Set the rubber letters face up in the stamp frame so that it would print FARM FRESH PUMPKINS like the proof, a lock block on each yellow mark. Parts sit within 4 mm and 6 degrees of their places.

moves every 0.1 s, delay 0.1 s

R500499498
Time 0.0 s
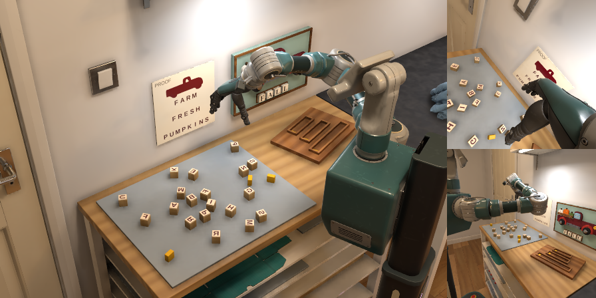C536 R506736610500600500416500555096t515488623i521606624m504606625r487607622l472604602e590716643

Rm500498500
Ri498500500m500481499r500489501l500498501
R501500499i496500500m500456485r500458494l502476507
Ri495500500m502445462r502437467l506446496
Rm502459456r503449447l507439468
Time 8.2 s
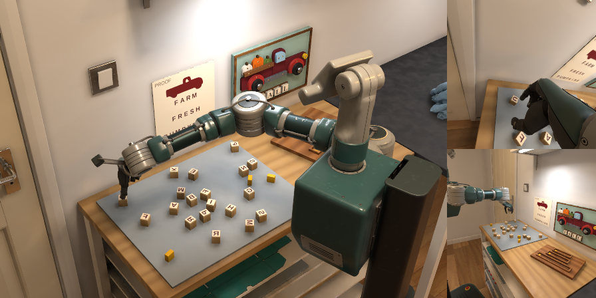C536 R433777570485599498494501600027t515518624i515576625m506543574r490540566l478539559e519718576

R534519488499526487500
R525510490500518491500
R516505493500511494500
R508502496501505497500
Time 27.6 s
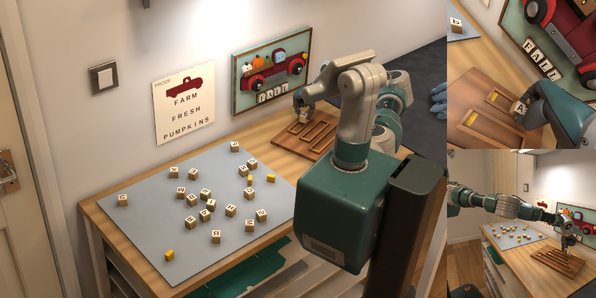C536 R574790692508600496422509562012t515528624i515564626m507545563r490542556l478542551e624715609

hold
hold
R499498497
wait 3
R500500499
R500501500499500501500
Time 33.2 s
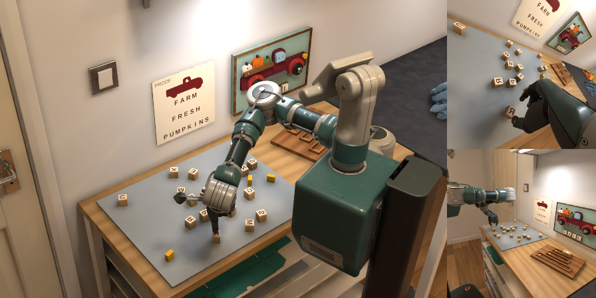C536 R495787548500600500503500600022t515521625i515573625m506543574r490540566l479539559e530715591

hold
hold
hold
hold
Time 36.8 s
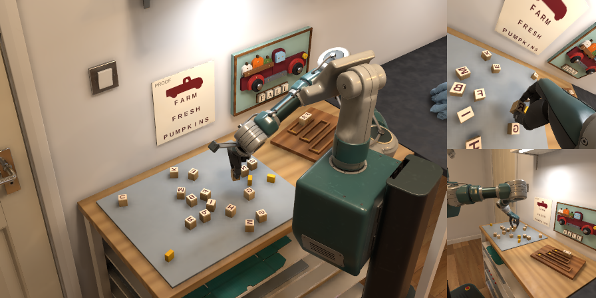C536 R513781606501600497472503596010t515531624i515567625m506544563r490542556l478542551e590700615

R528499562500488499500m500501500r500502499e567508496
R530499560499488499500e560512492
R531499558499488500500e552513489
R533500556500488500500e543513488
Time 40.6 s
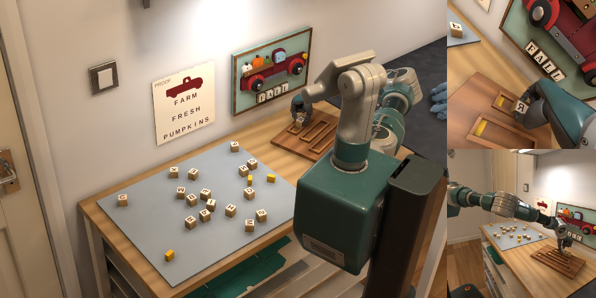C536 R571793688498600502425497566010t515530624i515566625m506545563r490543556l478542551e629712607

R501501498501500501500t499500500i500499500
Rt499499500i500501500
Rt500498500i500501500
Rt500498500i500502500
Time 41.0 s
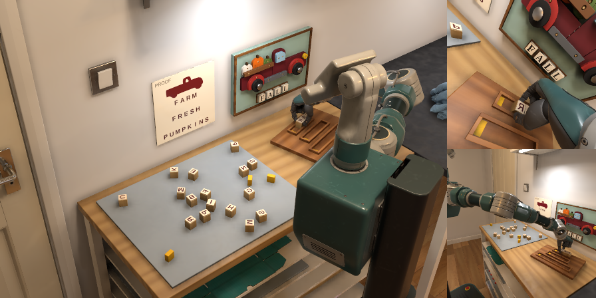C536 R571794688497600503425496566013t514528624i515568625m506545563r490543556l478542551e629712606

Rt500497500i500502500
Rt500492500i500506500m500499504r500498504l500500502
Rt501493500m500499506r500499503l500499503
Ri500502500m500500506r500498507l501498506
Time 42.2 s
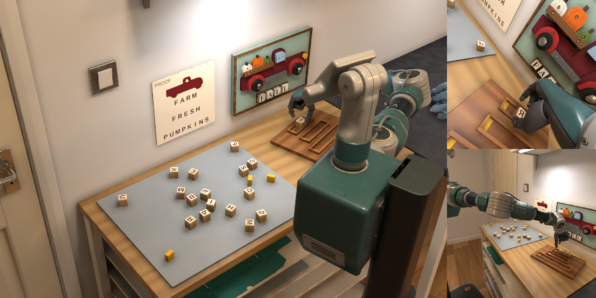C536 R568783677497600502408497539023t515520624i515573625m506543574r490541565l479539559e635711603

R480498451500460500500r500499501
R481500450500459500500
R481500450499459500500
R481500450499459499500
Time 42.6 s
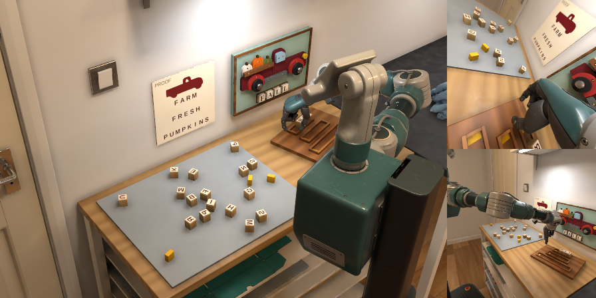C536 R559783657497600500402497481023t515520624i515573625m506543574r490540566l479539559e633711604

R481499451499459499500e482498510
R481499451499459499500e479497511
R481500450499459500500e478497512
R481500450500459500500e475499512
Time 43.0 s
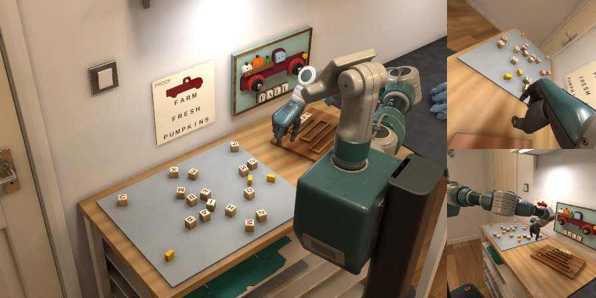C536 R551783637498600499430498429023t515520624i515573625m506543574r490540566l479539559e626710608

R481499451500460500500e473498511
R481499451500460499500
R481500451500460499500
R481500451500460499500
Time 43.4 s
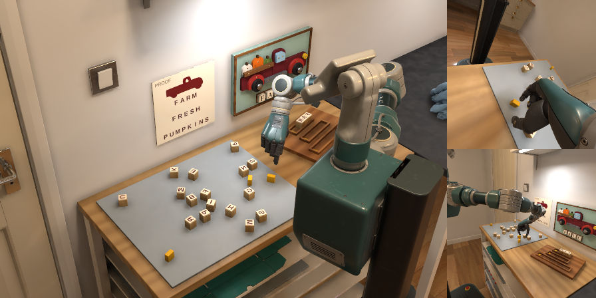C536 R543783616500600499482499402023t515520624i515573625m506543574r490540566l479539559e614709612

R482500451500460500500
R482499452500460500500
R482499452500460500500
R481499451500460500500
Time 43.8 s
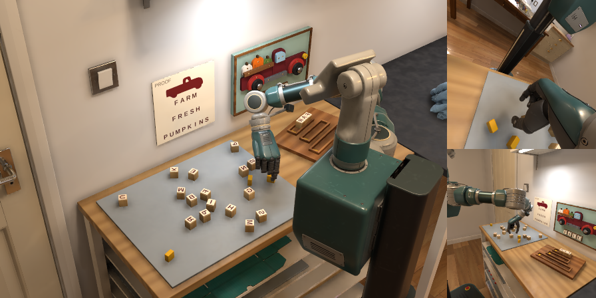C536 R535783596500600499541499409023t515520624i515573625m506543574r490540566l479539559e597710615

R481499451500460500500
R481500451500460500500
R482500451500460500500
R483500454500462500500
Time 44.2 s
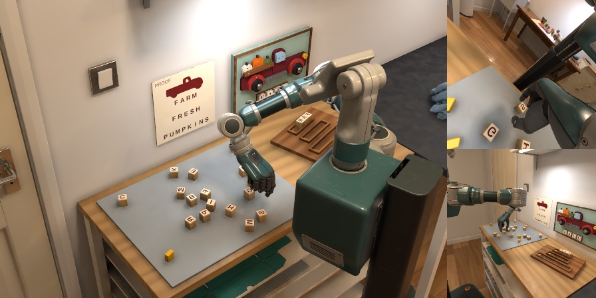C536 R527783576500600500585499448023t515520624i515573625m506543574r490540566l479539559e574711614

R484500458500466500500
R487502464500471500500
R490505471500477501500
R494508481500485501500
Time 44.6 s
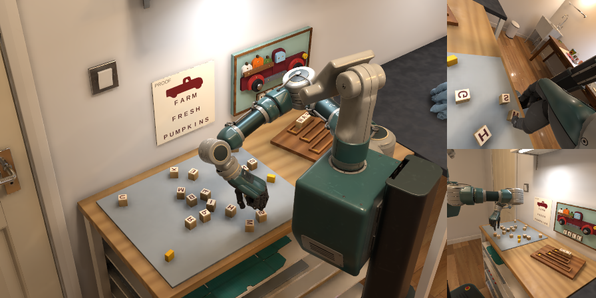C536 R521784561500600500599500490023t515520624i515573625m506543574r490540566l479539559e555713608

R497510490500493500500e481484491
R499508497
R499503499500500500500
hold
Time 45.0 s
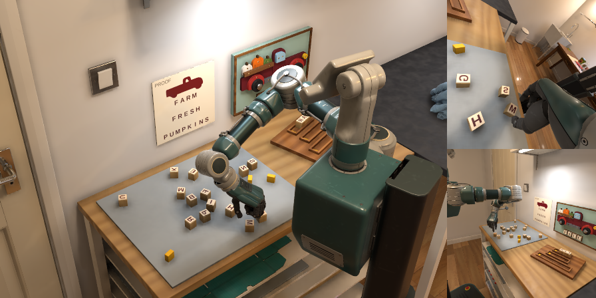C536 R520788558500600500600500496023t515520624i515573625m506543574r490540566l479539559e549710605

hold
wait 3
R500501499
R501501500
hold
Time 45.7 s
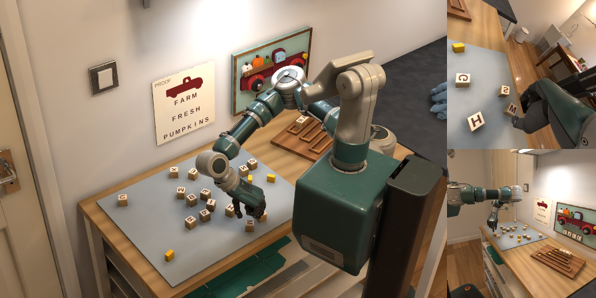C536 R520788558500600500600500496023t515520624i515573625m506543574r490540566l479539559e550710605

hold
hold
R500505499
R500512500
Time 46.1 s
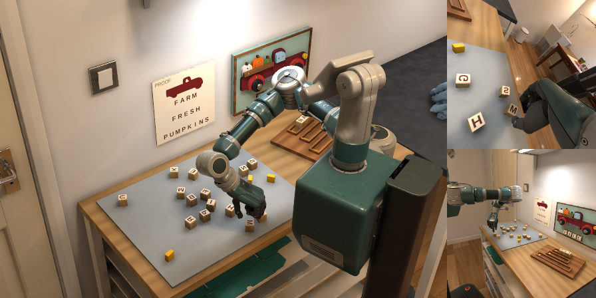C536 R520789559500600500600500496023t515520624i515573625m506543574r490540566l479539559e550710605

R501515500
R501515499t500503500i500498500
R500512499t500505500i500495500
R500509499t500505500
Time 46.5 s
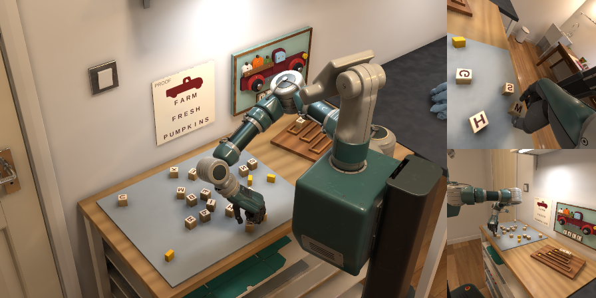C536 R520795559500600500600500496020t515523624i515571625m506543574r490540566l479539559e549714605

R500505499t500505500i500495500
Rt500504500i500495500
Rt500504500i500495500
Rt500504500i500495500
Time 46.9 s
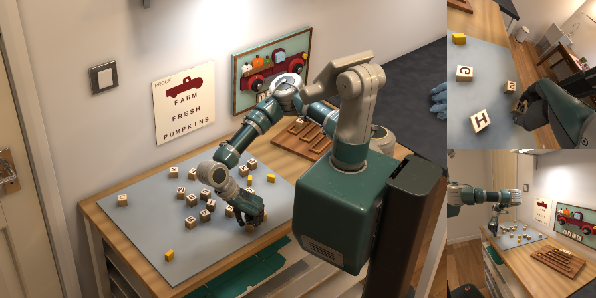C536 R520796559500600500600500496012t515528625i515566626m506543574r490540566l479539559e549715605

Rt500503499i500496499
Rt501509497i501491497m500500498r500501498l500500498
R501498499t501514496i502487496m500500497r500500497
R501491498i502487496m500500497r500500497l501500497
R500483499t501514496i502487496m500500497r500500497e502488502
R500477500500501500500m500500497r500500497l501501497e504485503
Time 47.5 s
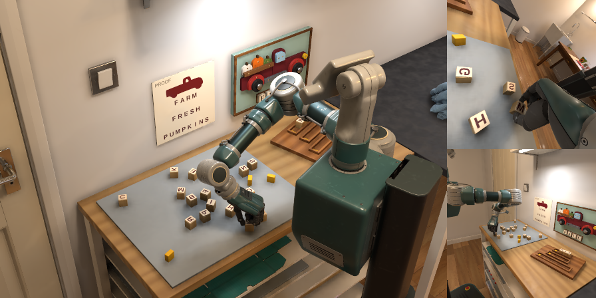C536 R520794559500600500600500496011t515529624i516564625m506544571r490540563l479539557e549713605

R502473503500505500500m500500497r500500497
R507474516500515500500
R512479530500527501500m500500497r500500497l500500498
R515487539500535501500e554491520
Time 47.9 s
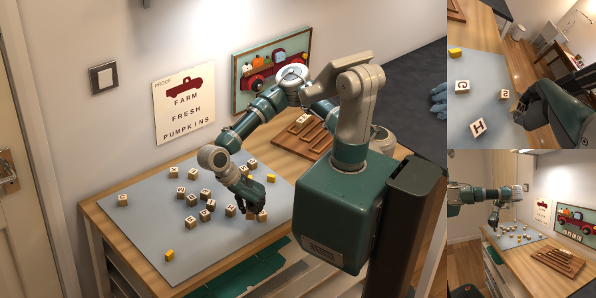C536 R522783564500600500598500481010t515529624i516565625m506544568r490540560l479540554e561707610

R516493542501538501500
R516498543501539500500m500500497r500501498l500501498
R517500543501539500500
R517500543501539501500e555502504
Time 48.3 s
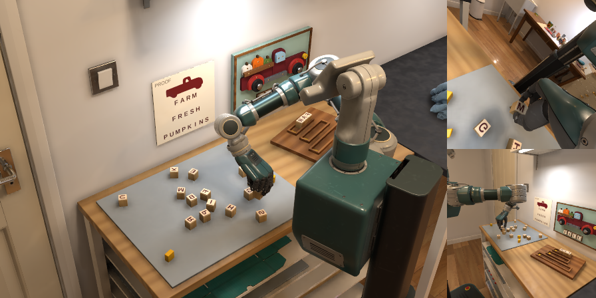C536 R529781583499600501573501431010t515529624i516565625m506544565r491540557l479540552e585707616

R517499543501539501500m500501499r499501499l500501499e552499500
R517499543501539501500e548500497
R517500543501539500500e542504496
R517499543501539500500r500502499
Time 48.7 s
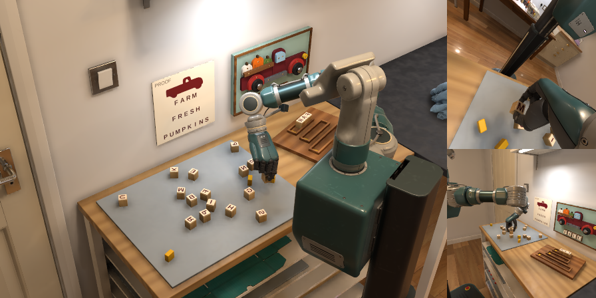C536 R536781602499600502522503403011t515529624i516565625m506545563r490541556l478542551e606707614

R517500543502539500500
R516500543502539500500
R516499543502539500500
R516500543501539500500
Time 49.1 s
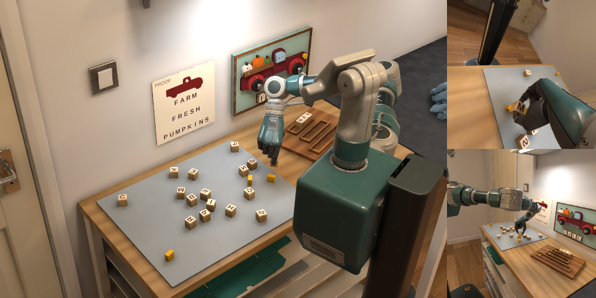C536 R543781621501600504465504407011t515529624i516565625m506545563r490543556l478542551e620709610

R516499543501539500500
R516499543502539499500
R516499543502539499500
R516500543501539500500
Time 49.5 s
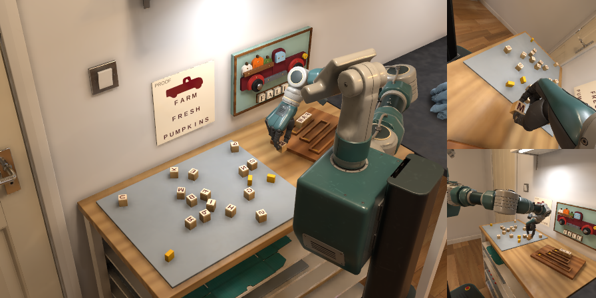C536 R551781640505600503419506442011t515529624i516565625m506545563r490543556l478542551e629710607

R517500543501539500500
R517499543501539499500
R516498543501539499500
R515499543501539499500
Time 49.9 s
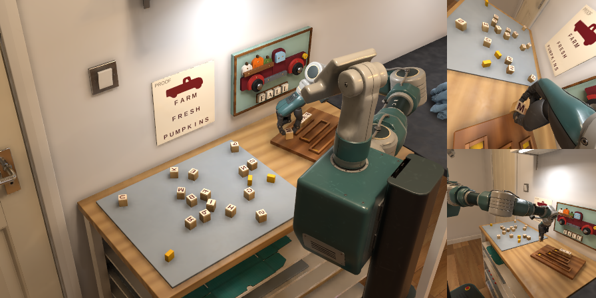C536 R558781659506600500400506496011t515529624i516565625m506545563r490543556l478542551e633710604

R515500542501538499500
R514502538501535499500
R512505533501530499500
R508512522501521499500
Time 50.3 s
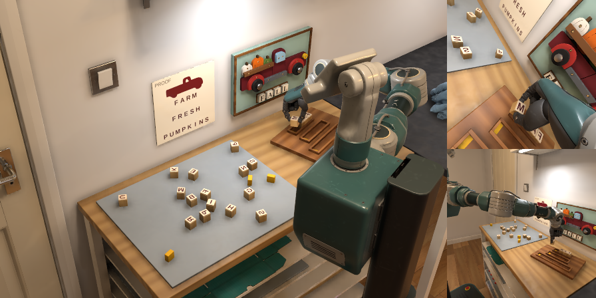C536 R565782677506600496413507548011t515529624i516565625m506545563r490543556l478542551e631710605

R504518512501512499500
R501517504
R500512499
R500506497
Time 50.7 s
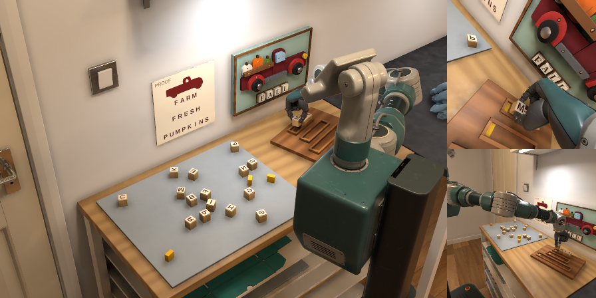C536 R566789682506600495421508561011t515529624i516565625m506545563r490543556l478542551e628712607

hold
R500499498
hold
R500499498
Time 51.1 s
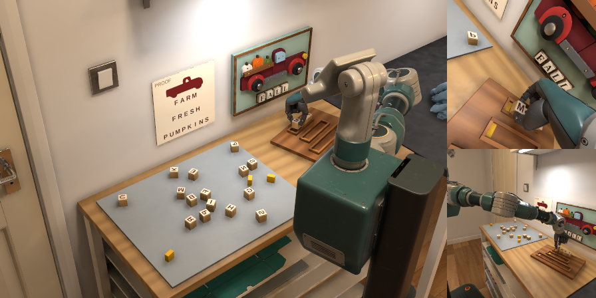C536 R567790682507600496421508561011t515529624i516565625m506545563r490543556l478542551e628712607

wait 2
R500498497
hold
R500498498500501500500
hold
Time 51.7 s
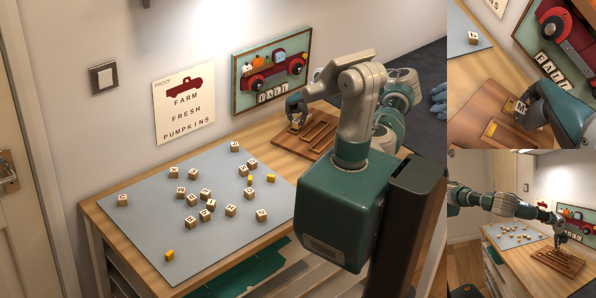C536 R567790682507600496421508561011t515529624i516565625m506545563r490543556l478542551e628712607

hold
hold
R500500499
R501502501500501501500
R501503502
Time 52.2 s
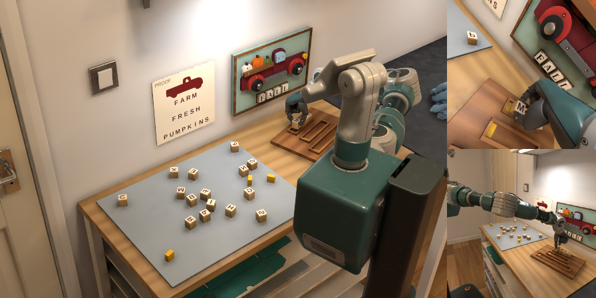C536 R567790683506600495422508562011t515529624i516565625m506545563r490543556l478542551e628712607

R500503501
R499503500501500501500
R500504499503500503500
R502503498504500505500
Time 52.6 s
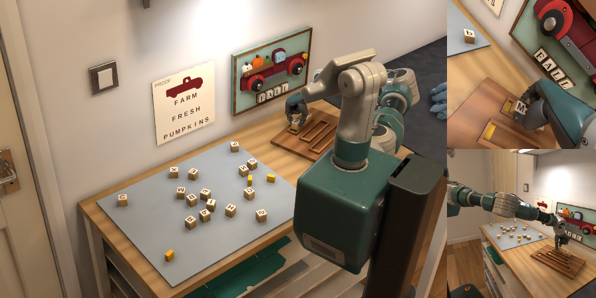C536 R567792683504600497422505562011t515529624i516564625m506545563r490543556l478542551e627712607

R503502497504500505500
R503501497503500504500t501510497i501490497
R501501498t500503499i500496499
Rt500499500i500501500
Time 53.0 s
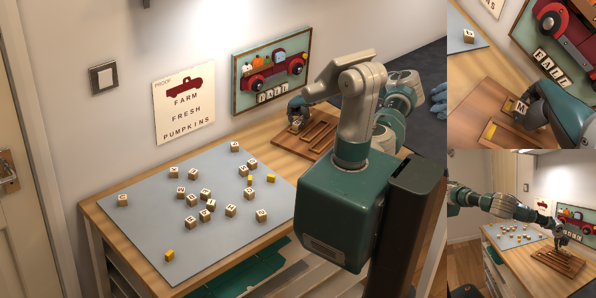C536 R567794683498600501422498562011t515528624i515565625m506545563r490543556l478542551e630713606

R500500498t500499500
Rt500498500i500502500
Rt500498500i500502500
Rt500494500i500506500m500500502r500499501l500499501
